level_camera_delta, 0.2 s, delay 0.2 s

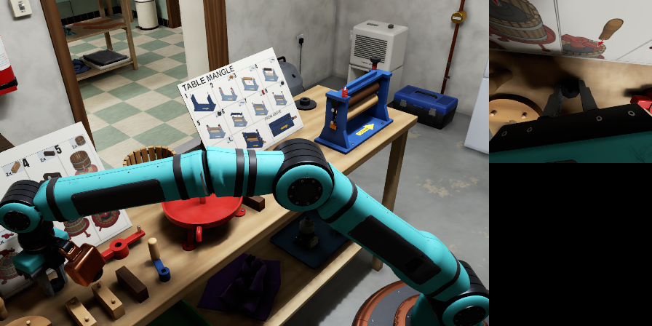R -458 749 669, 0 100 -1, 45 1 89, 31. Base. Camera 765, -2 55 84, 100 4 0

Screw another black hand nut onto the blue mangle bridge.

R539442513501508500471 B500500500
